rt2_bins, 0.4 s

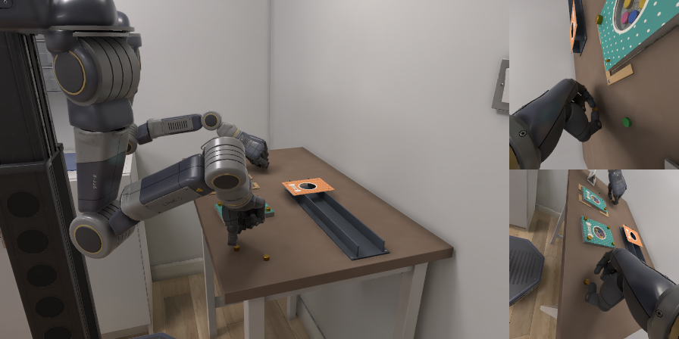R 303 -212 26, 0 0 -100, 46 89 0, 10, tips 18 29 107, 18 65 108, 7 44 74, -10 40 66, -21 39 59. L 500 255 9, 56 32 -77, -50 86 0, 1, tips 17 -35 106, 19 -56 108, 7 -45 62, -10 -43 56, -22 -41 51. Base. Camera 166 -839 416, 25 90 -34, 96 -27 -1

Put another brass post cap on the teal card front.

0 128 128 128 128 128 128 229 128 128 128 128 128 128 128 128 128 128 128 128 128 128 128 129 128 125 144 100 127 255 128 128 128 128 128 128 128 128 128 128 128 128 128 128 128 128 128 128
